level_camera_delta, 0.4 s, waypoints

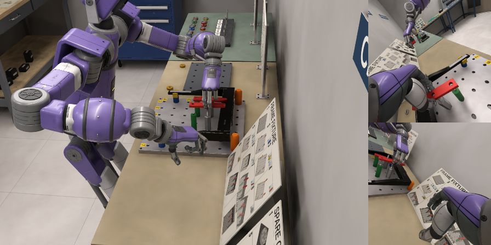R -27 760 969, 15 98 8, 88 -17 45, 62, tips 15 8 124, 23 85 125, 6 85 126, -10 41 66. L 48 793 1323, 0 100 0, 15 0 99, 19, tips 14 -28 124, 24 -62 126, 6 -62 125, -10 -42 56. Base. Camera 924, -3 55 83, 100 6 0

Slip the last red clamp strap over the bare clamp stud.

R500500500500500500499t500500500i500500500m500500500r500500500 L500517500500500500485t502481494i498511497m500509497r500501501 B500500500
